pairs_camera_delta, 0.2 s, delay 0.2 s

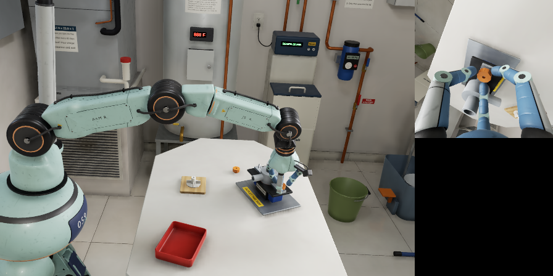R 243 150 1301, 6 76 65, -98 17 -11, 33, tips 0 -24 146, 21 13 146, -22 12 146. Base. Camera 807, 5 -89 -45

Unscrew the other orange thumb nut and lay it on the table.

position x=+0 y=+2 z=+1 rotation rx=+0.2 ry=+1.7 rz=+1.5 grip=-8 thumb thumb_x=+0 thumb_y=+4 thumb_z=+0 index index_x=-3 index_y=-3 index_z=+0 middle middle_x=+4 middle_y=-2 middle_z=+0 | base forward=+0 left=+0 turn_left=+0.0
